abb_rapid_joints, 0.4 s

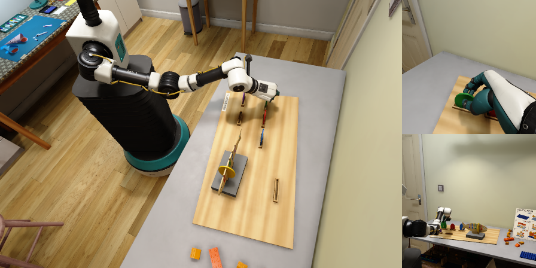R joints 70 1 50 15 -65 24, 796 -171 103, 18 47 -86, 96 -26 6, 12, tips 15 33 124, 24 58 126, 6 61 125, -10 40 66, -21 39 60. Torso joints 219. Base. Camera 642 -863 864, -15 52 -84, 99 7 -14
MoveAbsJ [70.3,0.6,50.5,14.7,-64.5,23.7], vmax, fine, tool0;
g_MoveTo 12.1;
Set_thumb [15.0,32.6,124.3];
Set_index [23.6,58.4,125.7];
Set_middle [5.9,61.0,125.1];
Set_ring [-9.8,40.0,66.5];
Set_little [-21.2,39.3,60.0];
Set_torso [218.6];
Set_base [0.0,0.0,0.0];

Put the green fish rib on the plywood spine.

g_MoveTo 0.0;
Set_thumb [15.1,39.0,124.3];
Set_index [23.6,51.0,125.3];
Set_middle [6.6,53.0,125.2];
Set_ring [-9.9,40.0,66.1];
Set_little [-20.9,39.6,59.5];
